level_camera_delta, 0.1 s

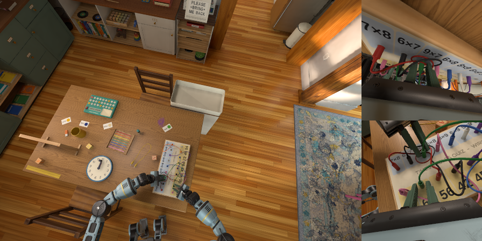R 0 1351 -85, -65 69 33, 45 0 89, 22. L -96 1351 -15, 67 74 4, -7 0 100, 22. Base. Camera 1417, 3 94 34, 100 -4 0

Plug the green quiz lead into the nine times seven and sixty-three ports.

R500500500500500500505 L499499500500500500505 B500500500
